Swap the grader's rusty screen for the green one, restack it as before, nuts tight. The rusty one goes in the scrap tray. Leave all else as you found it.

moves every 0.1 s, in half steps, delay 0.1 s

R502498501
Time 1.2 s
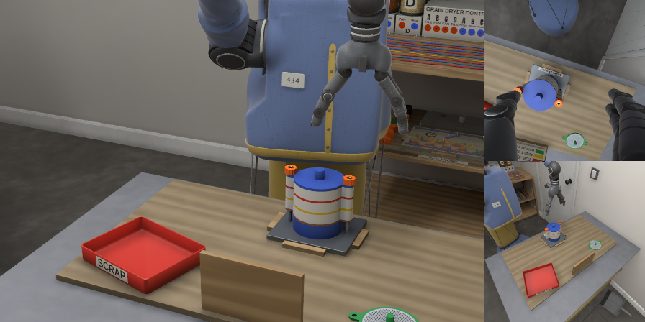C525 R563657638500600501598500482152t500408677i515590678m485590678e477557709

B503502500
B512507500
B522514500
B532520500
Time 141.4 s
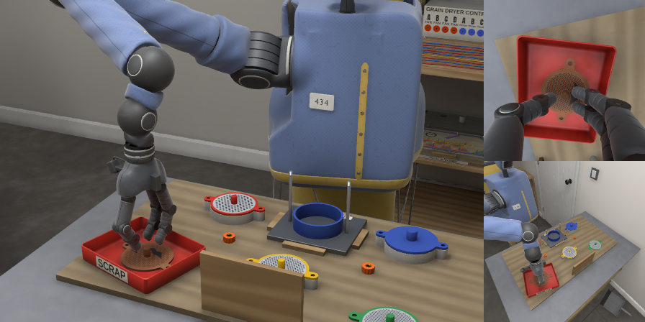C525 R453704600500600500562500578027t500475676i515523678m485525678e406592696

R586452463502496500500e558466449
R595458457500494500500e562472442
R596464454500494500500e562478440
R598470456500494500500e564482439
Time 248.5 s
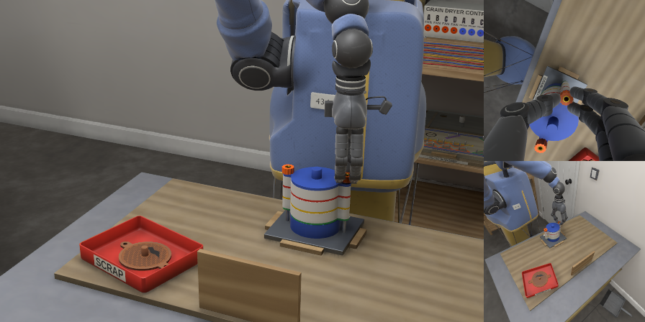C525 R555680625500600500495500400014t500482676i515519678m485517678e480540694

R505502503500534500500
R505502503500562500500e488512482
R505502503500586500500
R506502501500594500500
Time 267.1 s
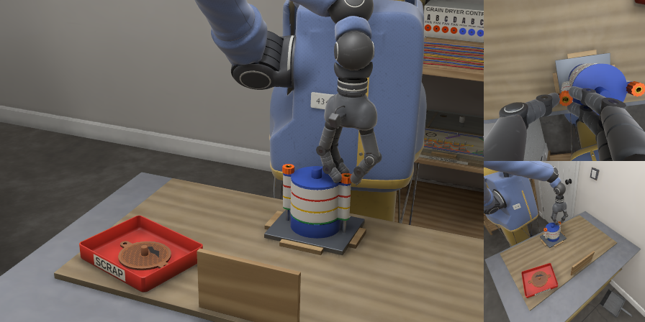C525 R556681624500600500432500573014t500481676i515517678m485516677e465557677

R500496500500598500500
R498496500500598500500e484520483
R498496500500598500500
R499496502500596500500e484522485
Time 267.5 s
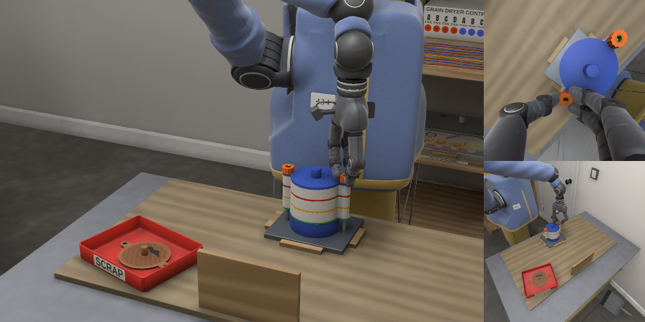C525 R555681624500600500500500600014t500481676i515517678m485516677e461561673

R499496502500594500500
R500496502498594500500e486520485
R501496504500594500500e487516487
R501496504500594500500
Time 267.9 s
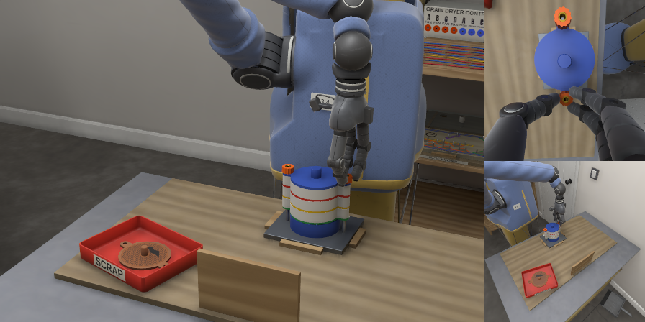C525 R555681624500600500566500575014t500481676i515517678m485517677e459565671

R501496504500592500500e487520489
R501496504500594500500
R501496506500594500500e489518488
R503496505498592500500
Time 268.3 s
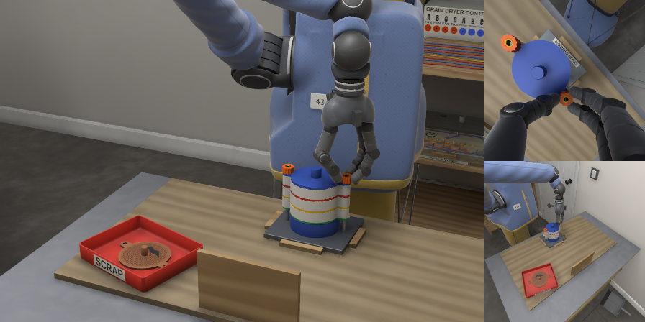C525 R555681624500600501599500513014t500481676i515518678m485517677e457569668

R503496505498592500500e491518488
R503496503500594498500
R505496503500592498500e491518488
R505496503500592500500
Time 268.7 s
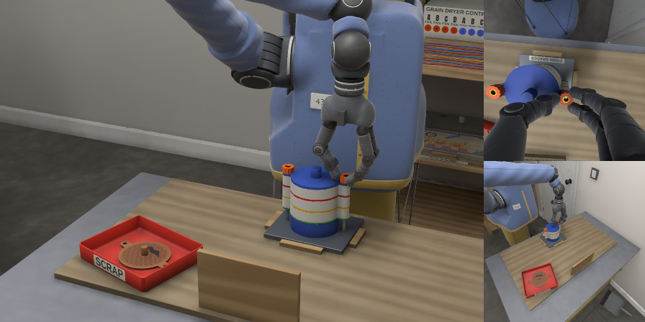C525 R555681625500600500583500444014t500481676i515518678m485517677e455573665

R505496503500592500500e495516487
R505496503500590500500
R505496503500558500500
R504496501500522498500
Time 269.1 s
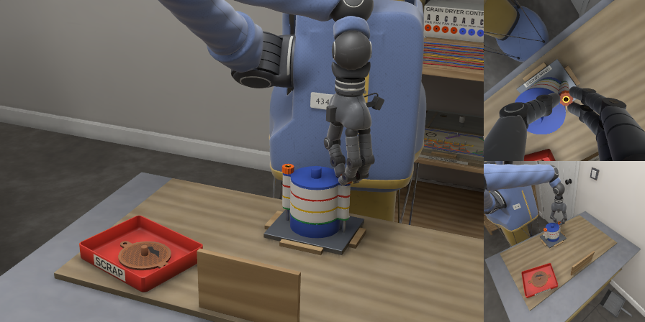C525 R555681625500600500532500405014t500481676i515518678m485517677e454576663

hold
hold
Rt500511496i500491497m500493498e505486511
R504494501500496500500t500504498i500496499m500498499e507476519
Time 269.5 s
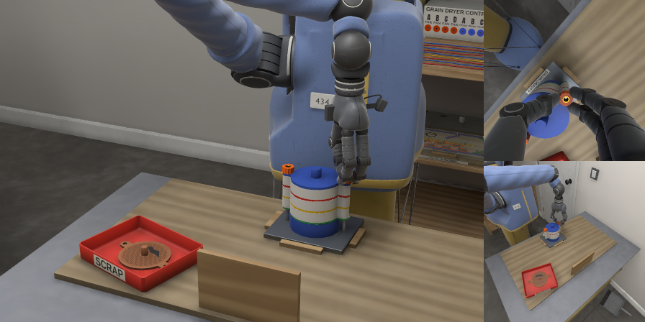C525 R555681625500600500527500404014t500481676i515518678m485517677e454575664

R502494501500492500500t500499500i500501500m500501500e506478517
R502494501498486500500t500498500i500502500m500502500e506480515
R502492501498476500500t500498500i500503500m500503500
R502490501500464500500t500497500i500504500m500505500
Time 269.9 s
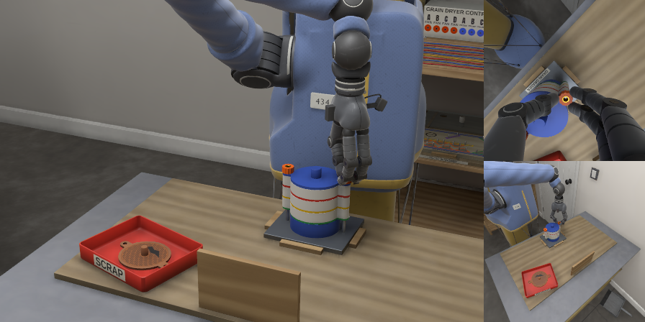C525 R555681625500600500532500405017t500479677i515519679m485518678e456571666

R502492500500440500500t500494500i500507500m500508500e503488512
R500496500500418500500t500495500i500505499m500506500e506482515
R500498502500408502500
R500498500500404502500e505486511
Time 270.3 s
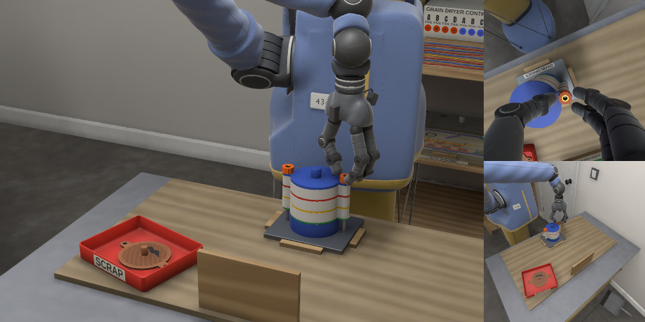C525 R555680625500600500570500428029t500474677i515525679m485525678e457567669

R500498500500406500500
R502498500500408500500e505486513
R502498500500408500500
R504496499499410502500e502498500
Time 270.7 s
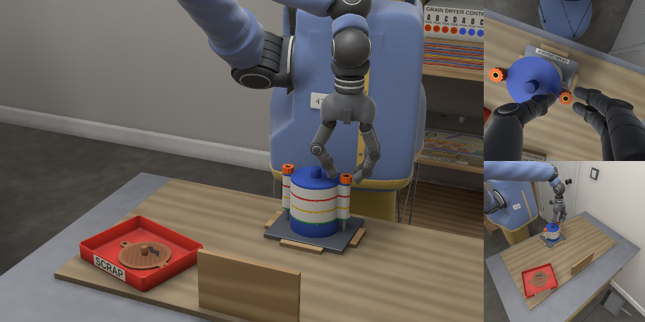C525 R554680625500600500600500502031t500473677i515526678m485526678e459563673

R504498499499414502500
R504500499500410500500e506492507
R504498501500406500500
R502496501500406502500e512482514
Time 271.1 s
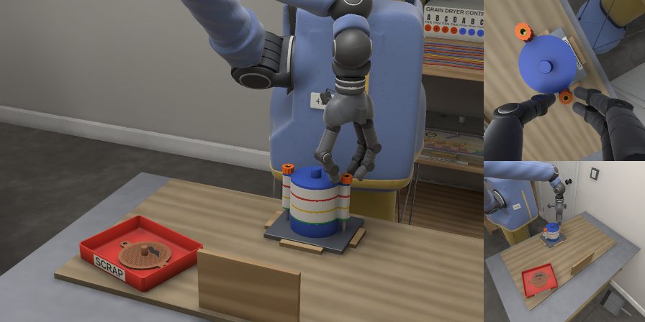C525 R555680624500600500582500558031t500473677i515526678m485526678e460562673

R504498501500406502500
R504498501500404500500e512482514
R504498501500404500500
R502496501498406500500e512482516
